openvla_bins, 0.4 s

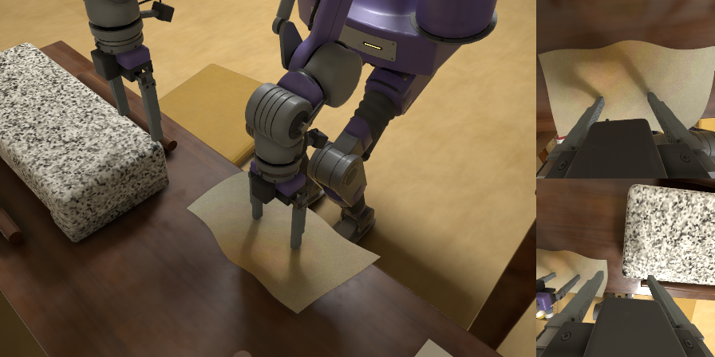R -205 -93 772, 0 70 71, -71 -50 49, 80. L 14 82 824, 0 71 71, -71 -50 50, 80. Camera 657, 0 -70 -71

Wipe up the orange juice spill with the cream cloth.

128 128 128 128 128 128 255 122 93 120 124 130 126 255
